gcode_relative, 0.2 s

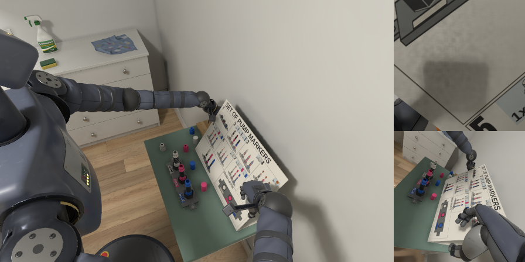R 518 -157 203, 0 0 -100, 34 94 0, 45, tips 15 16 124, 23 77 125, 6 77 125, -10 40 66, -22 40 60. L 689 299 43, 1 0 -100, -98 18 -1, 22, tips 16 -26 125, 24 -66 126, 6 -61 125, -10 -40 66, -21 -39 59. Camera 243 -423 929, 26 63 -73, 91 -41 -3

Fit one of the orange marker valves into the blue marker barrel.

T1 G91 G1 X0.0 Y0.3 Z0.0
T2 G91 G1 X0.1 Y-0.4 Z-6.6 A-0.2 B0.0 C0.1 S13.5
T2 M100 (thumb) -0.9 -2.6 0.0
T2 M100 (index) 0.0 2.8 0.0
T2 M100 (middle) 0.0 3.4 -0.3
